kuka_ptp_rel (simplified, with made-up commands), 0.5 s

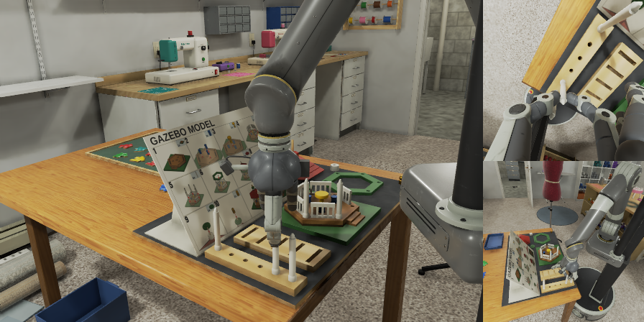R joints -89 22 -13 126 -1 38 68, 155 412 123, 0 0 -100, 99 -15 0, 8, tips 0 -17 175, 30 113 166, 0 14 177, -30 113 166. Torso joints 696. Base. Camera -574 468 527, 94 1 -33, -1 -100 -4

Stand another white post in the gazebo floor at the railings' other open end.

PTP_REL {A1 -0.34, A2 -1.37, A3 -0.34, A4 -0.03, A5 -1.04, A6 1.57, A7 0.10}
GRIP(0.0)
SET_index({index_x 0.0, index_y -12.1, index_z 6.8})
SET_ring({ring_x 0.0, ring_y -11.7, ring_z 6.8})
